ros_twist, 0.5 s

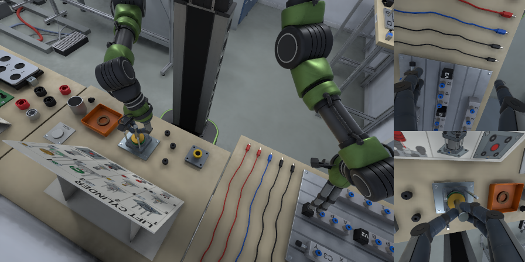R 474 -16 112, -1 -20 -98, -3 -98 20, 5, tips 0 -11 144, 12 9 145, -12 14 147. L 442 594 139, 0 0 -100, -100 0 0, 126, tips 0 75 145, 12 -74 147, -12 -74 147. Base. Camera 807 267 726, -56 -12 -82, -35 93 10

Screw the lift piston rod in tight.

right_twist: {linear: {x: 0.006, y: -0.007, z: -0.001}, angular: {x: 0.01, y: 0.00, z: -1.47}}
right_gripper: {position: 0.000}
right_thumb: {thumb_x: 0.000, thumb_y: 0.000, thumb_z: 0.000}
right_index: {index_x: 0.000, index_y: 0.000, index_z: 0.000}
right_middle: {middle_x: 0.000, middle_y: 0.000, middle_z: 0.000}
left_twist: {linear: {x: 0.000, y: 0.000, z: 0.000}, angular: {x: 0.00, y: 0.00, z: 0.00}}
left_gripper: {position: 0.126}
left_thumb: {thumb_x: 0.000, thumb_y: 0.000, thumb_z: 0.000}
left_index: {index_x: 0.000, index_y: 0.000, index_z: 0.000}
left_middle: {middle_x: 0.000, middle_y: 0.000, middle_z: 0.000}
cmd_vel: {linear: {x: 0.000, y: 0.000}, angular: {z: 0.000}}
